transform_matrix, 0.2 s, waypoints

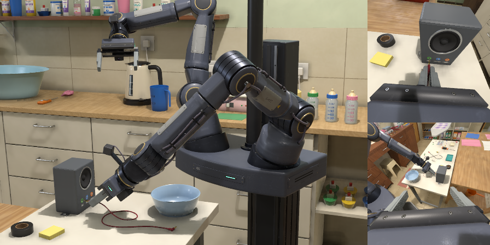R 295 -330 1186, 57 58 -58, 71 -70 -1, 110. L 592 -96 859, 29 -72 -64, -93 -38 1, 6. Camera 1403 1009 1404, -71 -67 -23, -68 73 -2
right matrix: 0.411 0.714 0.567 0.295 0.413 -0.700 0.582 -0.330 0.813 -0.005 -0.583 1.186; gripper: 0.110
left matrix: 0.246 -0.926 0.288 0.592 -0.586 -0.378 -0.716 -0.096 0.772 0.007 -0.635 0.859; gripper: 0.006

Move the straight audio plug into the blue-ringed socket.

right matrix: 0.411 0.714 0.567 0.295 0.413 -0.701 0.582 -0.331 0.813 -0.004 -0.583 1.186
left matrix: 0.246 -0.926 0.287 0.586 -0.587 -0.378 -0.716 -0.091 0.772 0.007 -0.636 0.859; gripper: 0.000
